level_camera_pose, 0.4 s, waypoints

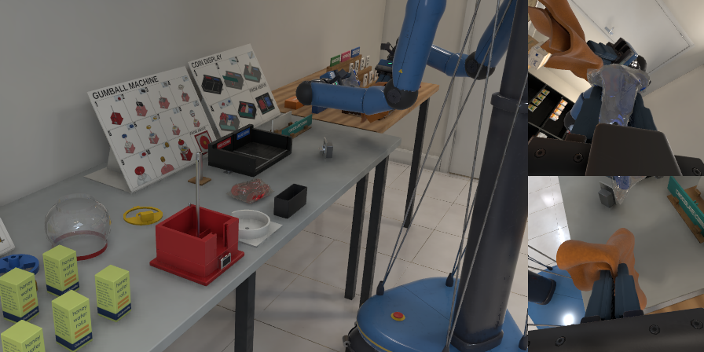R 431 562 2143, -49 66 -57, -76 0 65, 7. L 320 510 2055, 73 -2 69, -39 -84 38, 35. Base. Camera 1508, 1 39 92, 100 -4 0
R608641786451566443424500565007 L580627764573498569461416538035 B500500500

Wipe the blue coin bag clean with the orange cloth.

R608651780458566437417501556004 L583640758566534567527406521035
